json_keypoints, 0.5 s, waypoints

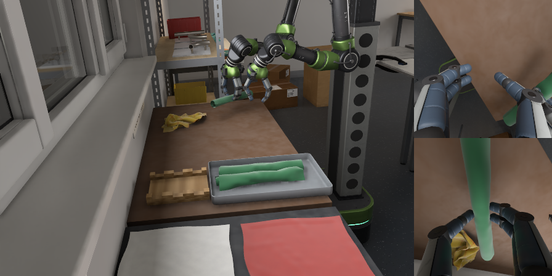R 494 127 882, 0 14 -99, -68 73 10, 25, tips 0 -24 146, 12 18 148, -12 19 148. L 396 248 901, 1 1 -100, 87 -49 0, 40, tips 0 29 145, 12 -28 146, -12 -28 147. Base. Camera 670 1746 1370, -3 -92 -39, -100 6 -7
{"right": {"points": [493.5, 110.5, 1000.7, 509.0, 110.5, 879.6, 478.4, 143.5, 884.1], "thumb": [0.0, -23.8, 146.0], "index": [11.5, 18.4, 147.6], "middle": [-11.5, 18.7, 147.9]}, "left": {"points": [394.6, 247.2, 1021.2, 421.8, 233.5, 901.3, 369.3, 262.9, 901.2], "thumb": [0.0, 29.3, 145.4], "index": [11.5, -28.4, 146.2], "middle": [-11.5, -27.8, 146.7]}, "base": [0.0, 0.0, 0.000]}

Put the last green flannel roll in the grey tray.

{"right": {"points": [492.1, 110.6, 1001.8, 501.5, 115.9, 881.3, 481.7, 138.9, 884.6], "thumb": [0.0, -5.6, 139.6], "index": [11.5, 4.2, 142.7], "middle": [-11.5, 3.5, 142.7]}, "left": {"points": [394.5, 246.8, 1021.4, 421.8, 233.1, 901.4, 369.1, 262.7, 901.3], "thumb": [0.0, 28.9, 144.8], "index": [11.5, -28.5, 146.2], "middle": [-11.5, -28.2, 146.7]}, "base": [0.0, 0.2, 0.000]}
